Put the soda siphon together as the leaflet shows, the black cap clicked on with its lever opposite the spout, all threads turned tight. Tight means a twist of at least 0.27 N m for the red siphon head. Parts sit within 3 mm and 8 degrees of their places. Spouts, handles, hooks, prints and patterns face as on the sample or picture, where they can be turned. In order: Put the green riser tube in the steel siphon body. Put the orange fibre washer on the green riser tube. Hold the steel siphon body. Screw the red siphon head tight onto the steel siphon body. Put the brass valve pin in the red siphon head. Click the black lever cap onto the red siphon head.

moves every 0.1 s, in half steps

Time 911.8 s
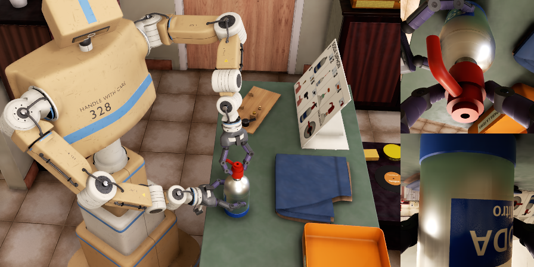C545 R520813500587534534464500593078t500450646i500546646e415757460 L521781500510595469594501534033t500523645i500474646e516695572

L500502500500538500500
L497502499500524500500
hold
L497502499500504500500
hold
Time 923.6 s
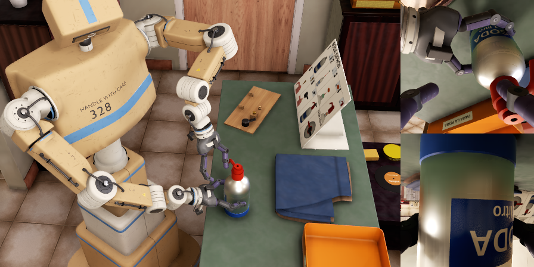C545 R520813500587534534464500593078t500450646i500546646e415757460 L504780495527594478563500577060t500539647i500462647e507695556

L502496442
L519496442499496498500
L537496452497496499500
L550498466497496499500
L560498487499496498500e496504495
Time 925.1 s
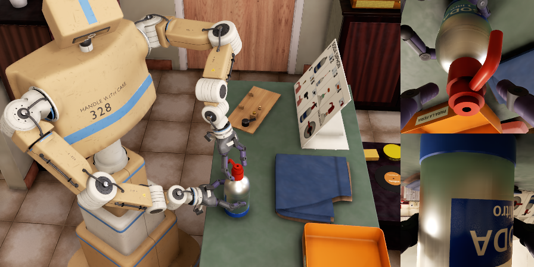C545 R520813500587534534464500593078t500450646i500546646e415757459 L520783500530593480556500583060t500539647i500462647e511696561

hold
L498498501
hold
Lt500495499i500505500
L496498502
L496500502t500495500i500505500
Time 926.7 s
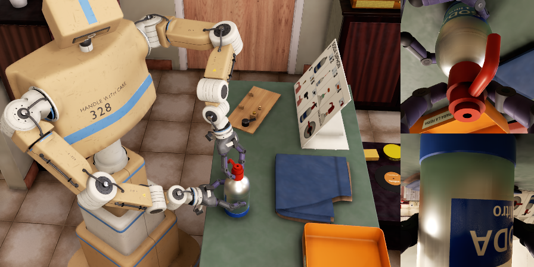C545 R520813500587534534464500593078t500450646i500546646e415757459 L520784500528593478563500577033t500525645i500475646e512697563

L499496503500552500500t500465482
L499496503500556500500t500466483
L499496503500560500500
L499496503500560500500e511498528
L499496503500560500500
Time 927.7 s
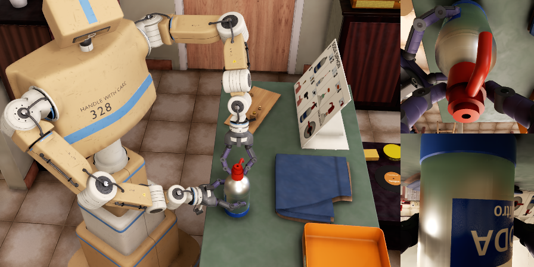C545 R520813500588534534464500593078t500451645i500546646e415757460 L521784500497594465600500491032t500523645i500475646e517696576

L496496500500522500500
L496496500499514498500
hold
hold
L496496500500504500500
hold
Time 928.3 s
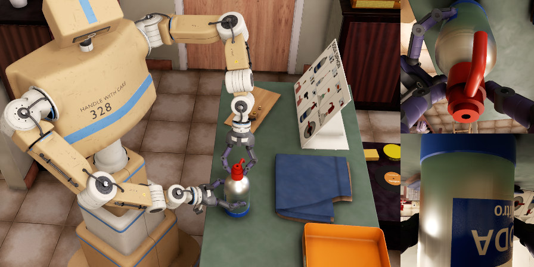C545 R520813500588534533465500594078t500451645i500546646e415757460 L521784500494593465598500481032t500523645i500475646e517696576

L496498500500502500500t500482494i500528490
L498498501500500500500t500500501i500501500
Lt500502500i500498500e497496493
Lt500503500i500497500
hold
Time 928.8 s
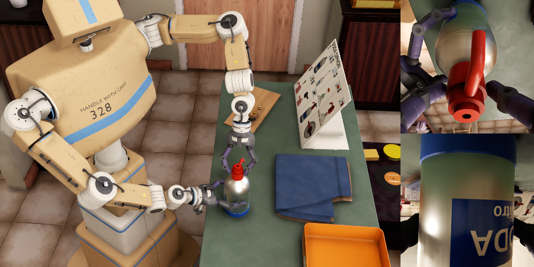C545 R520813500588534534464500593078t500451645i500546646e415757459 L521784500493593465598500482038t500526645i500472646e517695575

L496492500
L496484500
L498474501
L496464502
L496452502
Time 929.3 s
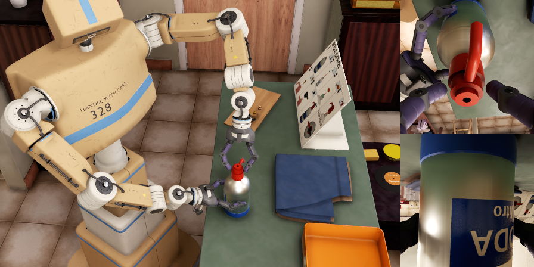C545 R520813500587534534464500593078t500451645i500546646e415757459 L521778500493593465598500481040t500527645i500471646e517693576

L500454518502498499500t500501500
L507464548t500502500i500499500
L510482579504498500500t500503501
L516496601508498498500
L518508609511496499500
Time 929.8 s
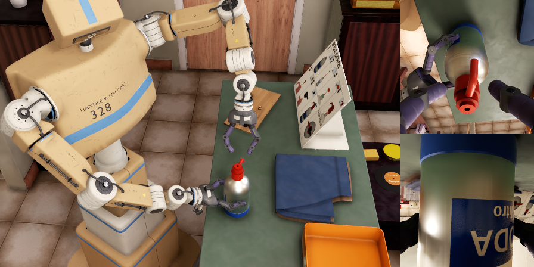C545 R520813500587534534464500593078t500451645i500546646e415757459 L524773514495594468599499483043t500530646i500471646e518688589

L519514612511494499500e503498573
L518518609511494499500e500500571
L517518607511496499500
L517520607511496499500e497522570
L517522611511496499500e494526571
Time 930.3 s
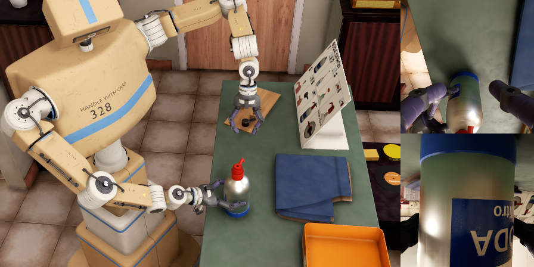C545 R520813500587534534464500593078t500451645i500546646e415757459 L530779546497597476599500488044t500531646i500470646e518689609

L516526610513494499500e491528566
L517526607513494499500e489530561
L517528607513496500500e487532557
L519528608511496499500e481526559
L516530605511494499500
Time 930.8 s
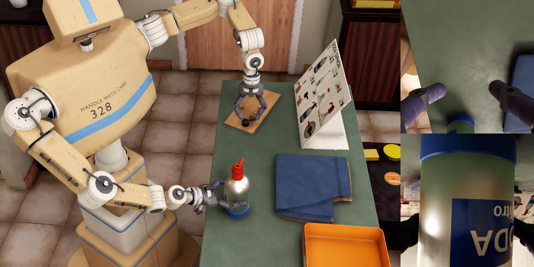C545 R520813500587534534464500593078t500451645i500546646e415757459 L536787574498599485600501492044t500531646i500470646e514697627

L516532605511494499500
L516534605513494499500
L516536605513496499500
L516538601512496497500
L518542600510494498500e483532530
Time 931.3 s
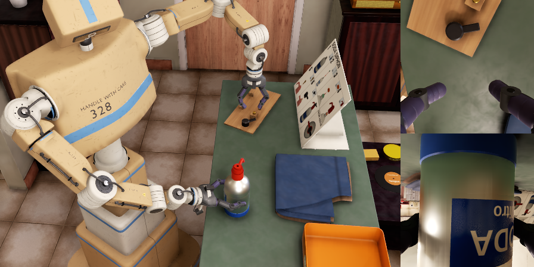C545 R520813500587534534464500593078t500451645i500546646e415757459 L541797601499600494600500497044t500531646i500470646e509703639

L517548598510494498500e486534522
L514554593510496498500e491530513
L512554578508498498500
L507550557505498497500
L503536530
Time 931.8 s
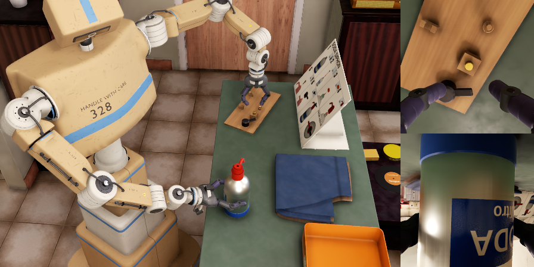C545 R520813501587534534464500593078t500451645i500546646e415757459 L545811620500600500600500500044t500531646i500470646e506710643

L499522512
L498508501
L497500499
hold
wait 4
L496496497
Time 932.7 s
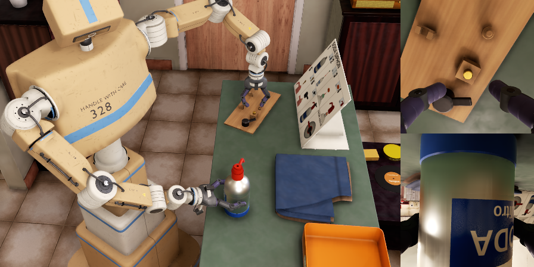C545 R520813500587534534464500593078t500451645i500546646e415757459 L545813621501600500600499500044t500531646i500470646e506711643

hold
hold
hold
L497506499t500495500i500505500
L497520499
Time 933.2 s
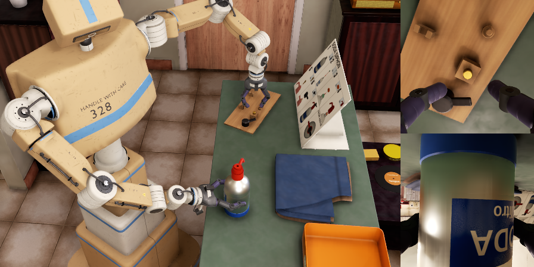C545 R520813500587534534464500593078t500451645i500546646e415757459 L545815621500600501600500500039t500528646i500472646e506711642

L497530499t500495500
L497534499t500495500i500504500
L497530499500500500500t500495500i500504500
L498520501t500495500i500504500
L498510501t500495500i500504500
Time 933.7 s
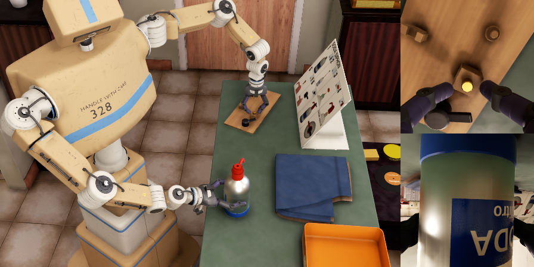C545 R520813500587534534464500593078t500451645i500546646e415757459 L546823621500600501600500500025t500520646i500478646e509714639

L496504500t500495500i500504500
Lt500495500i500504500
Lt500495500i500504500
Lt500498499i500502499
Lt500495498i500507498
Lt500492496i500512495
L498494501
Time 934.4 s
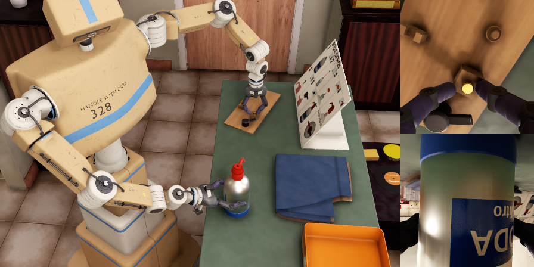C545 R520813500587534534464500593078t500451645i500546646e415757459 L545823621500600501600500500020t500517646i500481647e509715638

L498484501t500491496i500513495
L497470499
L496450495
L494436492500498500500t500494498i500509497
L491422471500496500500t500497500
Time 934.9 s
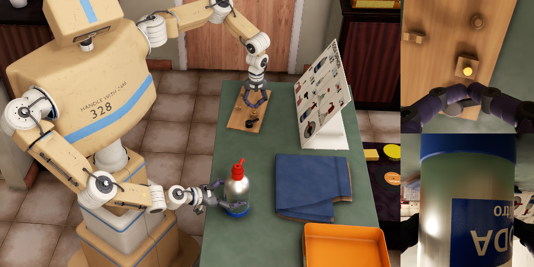C545 R520813500587534534464500593078t500451645i500546646e415757459 L545813620501600500600499500000t500508643i500493642e507712642

L488416450501496502500t500503503i500496504
L484414428501494502500t500502503i500496504
L486440441t500500502i500498503
Lt500497501i500502501
L496494495t500496501i500504501
